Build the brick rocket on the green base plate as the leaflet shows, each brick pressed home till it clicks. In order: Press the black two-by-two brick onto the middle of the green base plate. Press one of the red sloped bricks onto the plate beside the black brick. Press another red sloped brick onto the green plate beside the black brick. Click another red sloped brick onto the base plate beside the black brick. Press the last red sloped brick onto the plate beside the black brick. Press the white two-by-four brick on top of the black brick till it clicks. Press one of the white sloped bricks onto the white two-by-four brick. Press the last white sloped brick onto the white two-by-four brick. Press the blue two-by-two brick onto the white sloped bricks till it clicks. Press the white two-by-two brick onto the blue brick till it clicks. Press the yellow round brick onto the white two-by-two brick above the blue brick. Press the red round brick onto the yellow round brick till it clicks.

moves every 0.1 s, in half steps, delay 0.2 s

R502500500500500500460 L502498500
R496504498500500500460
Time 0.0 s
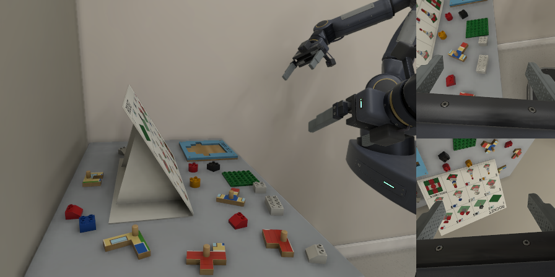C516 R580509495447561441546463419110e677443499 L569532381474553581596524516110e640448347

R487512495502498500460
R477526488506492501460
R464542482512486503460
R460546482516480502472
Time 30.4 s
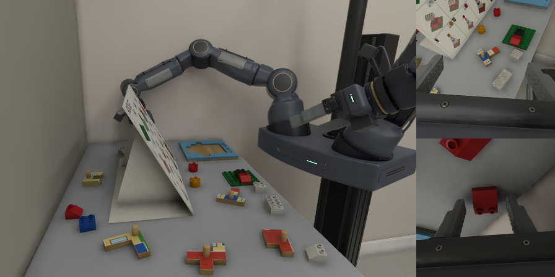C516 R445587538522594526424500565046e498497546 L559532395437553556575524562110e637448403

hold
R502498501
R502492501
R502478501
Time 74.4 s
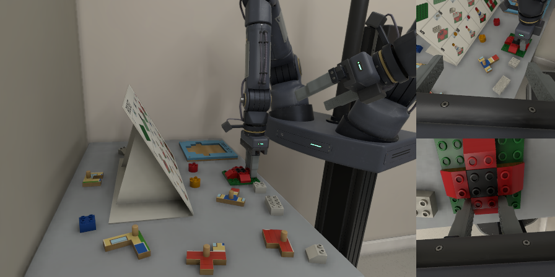C516 R542587457500600500478500598031e540452476 L560519395437553556575524562110e638434403

hold
R499498502
R499488502
R500472500500498500500
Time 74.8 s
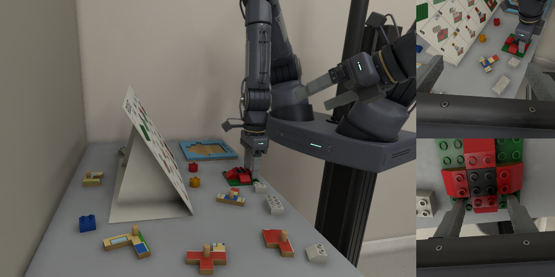C516 R542587457500600500478500598056e540452476 L560519395437553556575524562110e638434403

R502454495499492502500
R504444486498486504500
R504452476498476505500e506476531
R506470468499468508500e503490512
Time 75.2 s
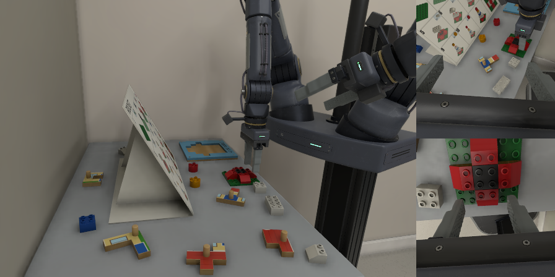C516 R542580456499600500475500597056e541448481 L560519395437553556575524562110e638434403

R505482465499466508500e508498497
R506486463497466507500
R507490461495464506500
R508492462495464506500
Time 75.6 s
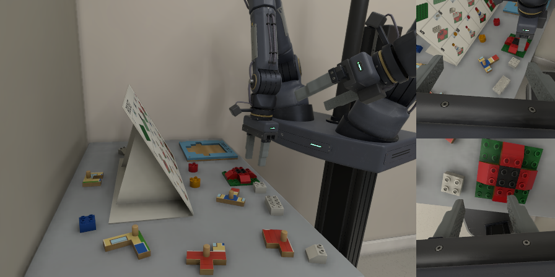C516 R543573448494600498453500588056e543444484 L560519395437553556575524562110e638435403

R508494462495466506500
R507496459493464506500
R508496458493464506500
R507498459493464506500
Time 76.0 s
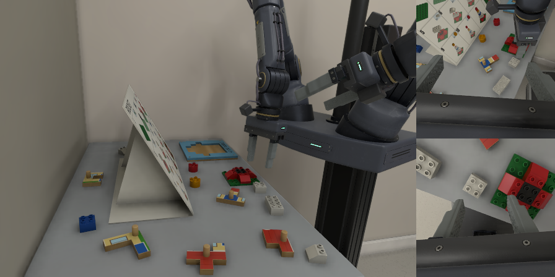C516 R545572439491599492431500572056e544445482 L560519395437553556575524562110e638434403

R509500460491464505500
R508502462491466505500
R509502460491466505500
R510504458492464503500
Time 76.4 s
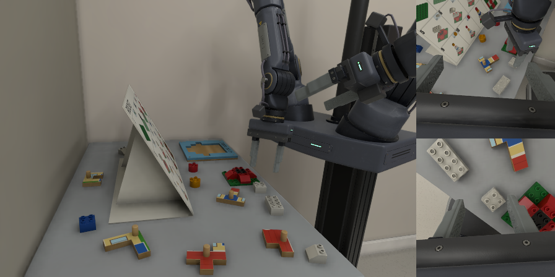C516 R546572430491598484414500551056e544447479 L560519395437553556575524562110e638434403

R509506460492464503500
R508508462492464503500
R510512463490464502500
R509516467491466500500
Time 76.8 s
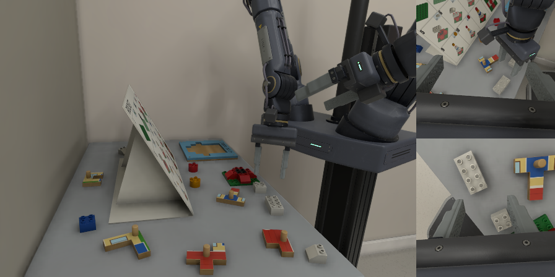C516 R548573420494597476403500525056e542450477 L560519395437553556575524562110e638434403

R509526467491470500500
R507536470494474499500
R505544478496484500500
R502544490
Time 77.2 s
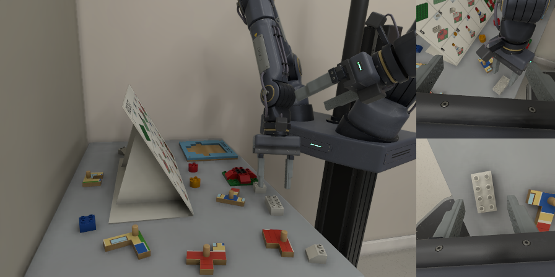C516 R550578412500595469400500501056e538456473 L560519395437553556575524562110e638434403

R503532497
R500520500500500500500
R499508502
hold
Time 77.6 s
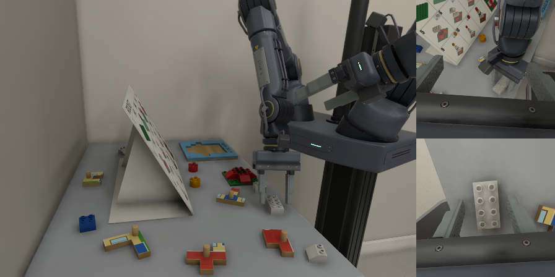C516 R551587409501595468400500496056e538464466 L560519395437553556575524562110e638434403

hold
R501498503500500500460
R501498503500500500460
R499498502500500500460
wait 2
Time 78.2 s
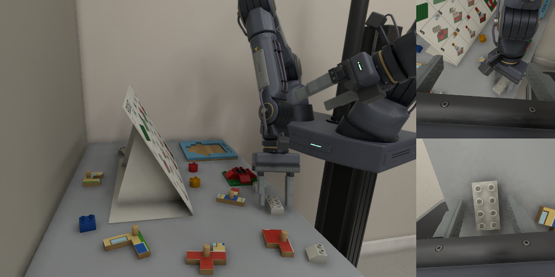C516 R551587410501595469400500496056e538464466 L560519395437553556575524562110e638434403

hold
hold
hold
R501500503498500499460
R501500503498500499469
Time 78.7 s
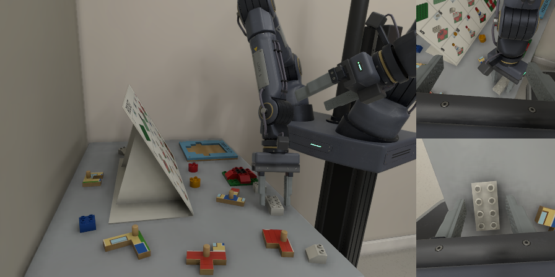C516 R551587409501595469400500496045e538464466 L560519395437553556575524562110e638434403

R501498503
R501488503
R500476504
R498462510
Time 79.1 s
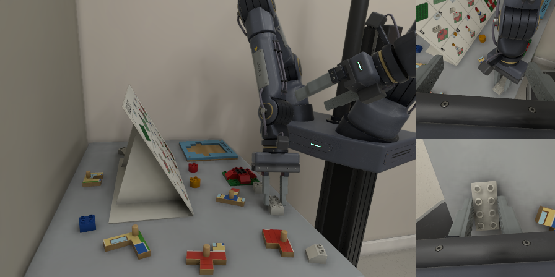C516 R551587409502595468400500496031e538464466 L560519395437553556575524562110e638434403

R494454519
R486456542500496500500e471470550
R478464569502492501500e464468565
R470470585500490500500
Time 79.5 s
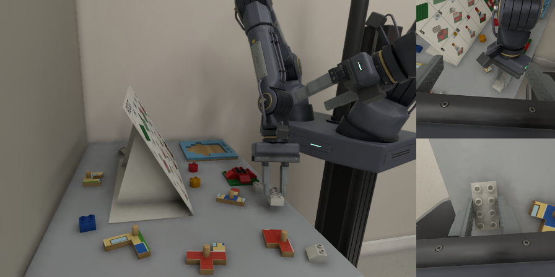C516 R550580411502595468400500496031e536459472 L560519395437553556575524562110e638434403

R468476591500488500500
R466480594500488500500
R466484594500488500500
R468488591500490500500
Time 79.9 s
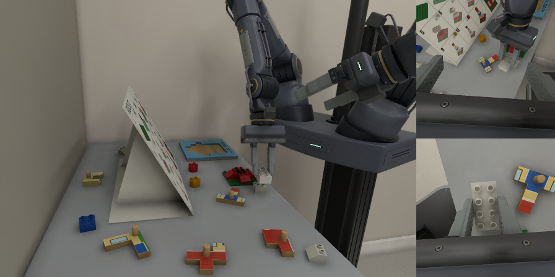C516 R544573428504595468401500489031e528452488 L560519396437553556575524562110e638435403

R472494582502490501500
R477504566502492501500
R481514551
R490526531500498500500
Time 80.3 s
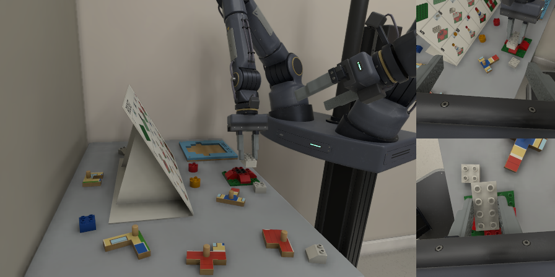C516 R537571447506595469402500481031e522449506 L560519396437553556575524562110e638435403

R497534512
R501528503
R502516501
R501508503
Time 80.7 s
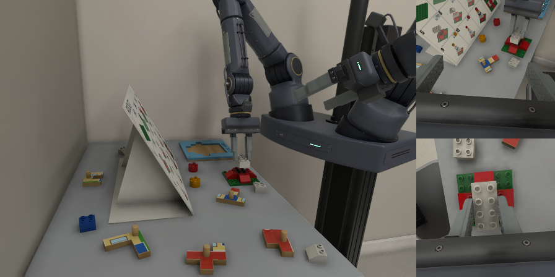C516 R534576454507595469402500478031e521450505 L560519396437553556575524562110e638435403

hold
hold
hold
R503502499
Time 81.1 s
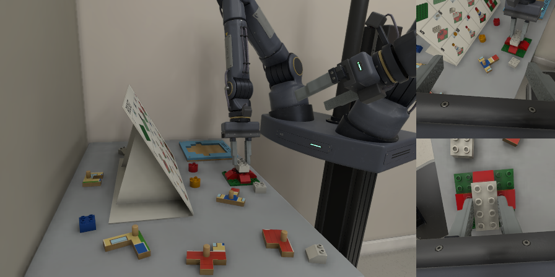C516 R534578454507595469402500478031e524450500 L560519396437553556575524562110e638435403

R503504499
R503504499
R502504501
R501504503
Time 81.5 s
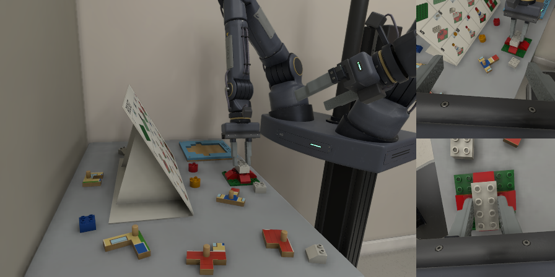C516 R534579454507595469402500478031e524450498 L560519396437553556575524562110e638435403

R501504503
R501504503
R504506502
R504512502499500497500e507506475
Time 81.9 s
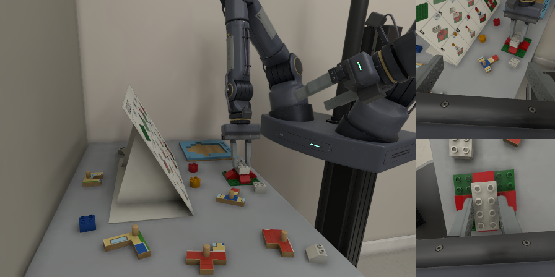C516 R534580454507595469402500478031e526450495 L560519396437553556575524562110e638435403

R504520502
R504526502
R504530502
R502524501
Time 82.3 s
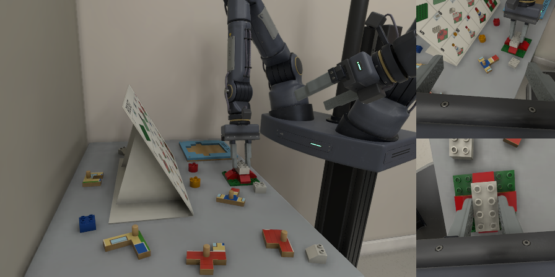C516 R534581454507594468402500479032e528449492 L560519396437553556575524562110e638434403

R500500500498500499500 L501498503
R498500499
hold
hold
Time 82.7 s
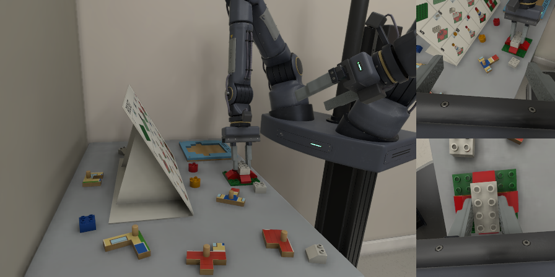C516 R535582454507595469402501479031e529450489 L560519396437553556575524562110e638434403

hold
R502500501500500500512
hold
hold
hold
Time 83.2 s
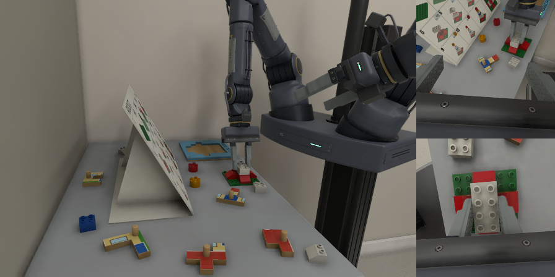C516 R534582454507595468402501479031e530450489 L560519396437553556575524562110e638434403

hold
hold
R501498503
R501492503
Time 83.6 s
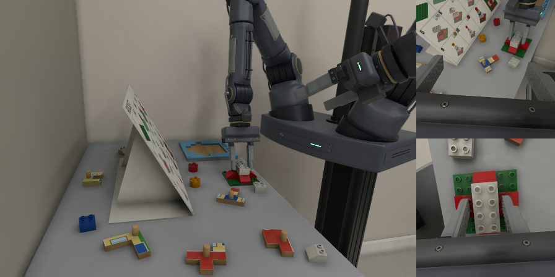C516 R534582454507595468402501479043e530450489 L560519396437553556575524562110e638434403

R501484503
R505480504504500500500
R501476503510500502500e422526601
R495472502511500505500e448518575
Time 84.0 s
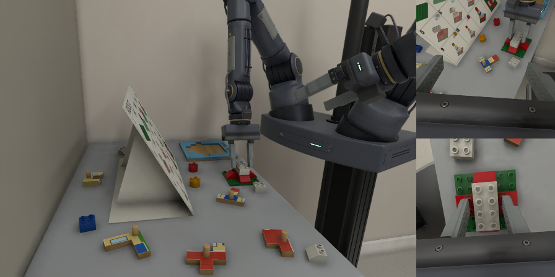C516 R535580454507595469402501479043e528449493 L560519395437553556575524562110e638434403

R498480504514500504500e483506528
R504492502518498504500e497504492
R504498502523500504500e500508480
R503500503523500504500
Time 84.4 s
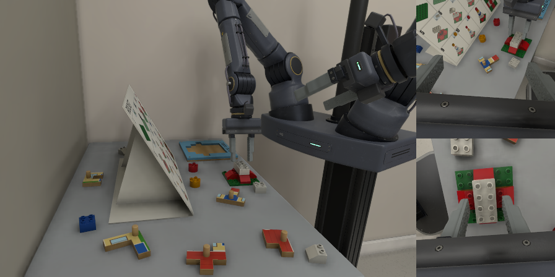C516 R534575454504598480402500479043e517452506 L560519396437553556575524562110e638434403

R501500503520500505500
R500500504520500505500
R501500503515500505500
hold
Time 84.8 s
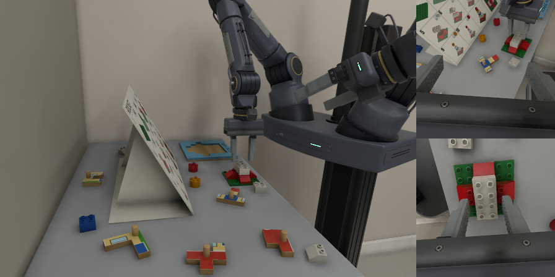C516 R534575455502600495402501479043e518454502 L560519396437553556575524562110e638434403

hold
hold
hold
hold
R499500502
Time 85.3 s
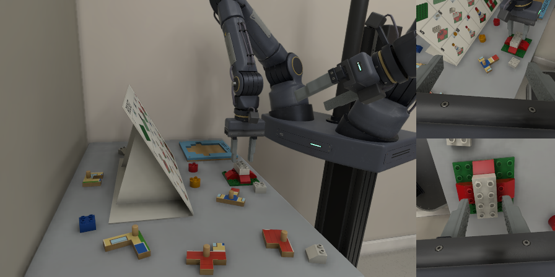C516 R534576455500600500402500479043e519454499 L560519396437553556575524562110e638434403

hold
hold
R501500503500500500460
R501500503500500500460
R501500503500500500460
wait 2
R501498503500500500467
hold
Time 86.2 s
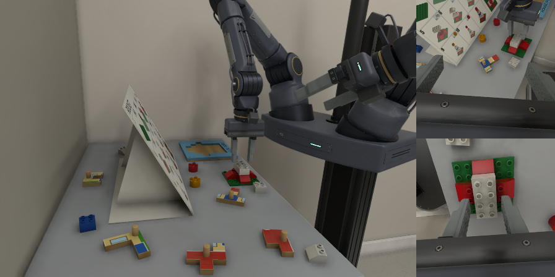C516 R534576455500600500402500479026e519454499 L560519396437553556575524562110e638434403

hold
hold
R502502501
R502506501
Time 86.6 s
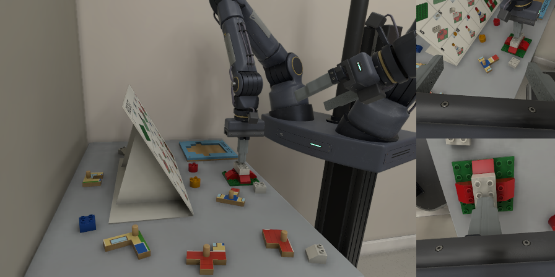C516 R534576455500600500402500479000e519454499 L560519396437553556575524562110e638434403

R501512503
R501518503
R501522503
R499524502
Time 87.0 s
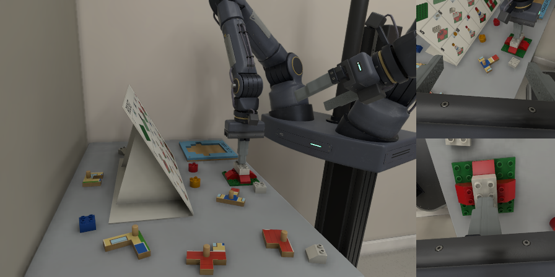C516 R534577455500600500402500479000e518455498 L560519396437553556575524562110e638434403

R501528503
hold
R501520503
R501506503
